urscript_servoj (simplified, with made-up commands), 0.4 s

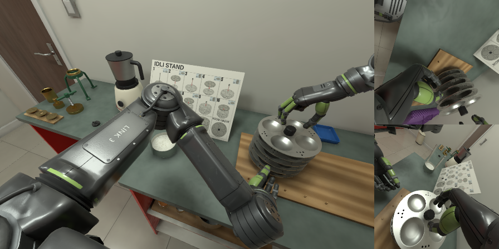R joints 93 38 -78 68 117 -82 -55, 552 -167 215, 0 0 -100, 5 100 0, 47, tips 15 16 124, 23 78 125, 6 78 125, -10 40 66, -21 40 60. L joints 90 -2 -108 121 -148 91 111, 402 -105 128, 94 -34 -4, 3 -1 100, 12, tips 15 -33 125, 21 -60 126, 4 -61 125, -12 -61 121, -28 -63 110. Torso joints 428. Base. Camera 102 26 542, 68 25 -68, 34 -94 0
right: servoj([1.6229, 0.6574, -1.3633, 1.1890, 2.0496, -1.4338, -0.9606])
right: rq_move(131)
right: set_thumb([0.015, 0.016, 0.124])
right: set_index([0.023, 0.078, 0.125])
right: set_middle([0.006, 0.078, 0.125])
right: set_ring([-0.010, 0.040, 0.066])
right: set_little([-0.021, 0.040, 0.060])
left: servoj([1.5791, -0.0331, -1.8866, 2.1145, -2.5832, 1.5903, 1.9412])
left: rq_move(222)
left: set_thumb([0.015, -0.033, 0.125])
left: set_index([0.021, -0.060, 0.126])
left: set_middle([0.004, -0.061, 0.125])
left: set_ring([-0.012, -0.061, 0.121])
left: set_little([-0.028, -0.063, 0.110])
set_torso([0.428])
set_base([0.000, 0.000, 0.0000])

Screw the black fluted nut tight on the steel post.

right: servoj([1.6229, 0.6580, -1.3621, 1.1907, 2.0491, -1.4341, -0.9591])
right: rq_move(130)
right: set_index([0.024, 0.078, 0.125])
right: set_middle([0.006, 0.079, 0.125])
right: set_ring([-0.010, 0.041, 0.065])
left: servoj([1.5256, -0.0212, -1.8763, 2.0025, -2.6234, 1.5172, 1.8548])
left: set_middle([0.004, -0.060, 0.126])
left: set_ring([-0.012, -0.062, 0.121])
